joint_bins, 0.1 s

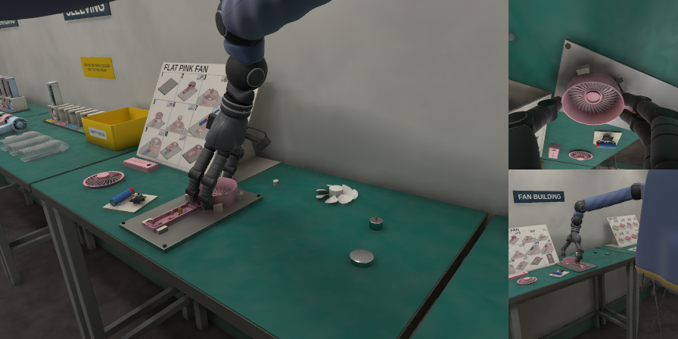R joints 98 7 -104 88 -58 21 -35, 717 250 43, -18 33 -93, -86 -51 -1, 97, tips 0 -62 177, 15 57 178, -15 57 178. Torso joints 596. Base. Camera 359 -445 376, 52 78 -36, 81 -58 -7

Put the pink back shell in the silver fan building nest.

128 128 128 128 128 128 128 138 128 126 128 128 130 128 128 130 128 128 128 128 128
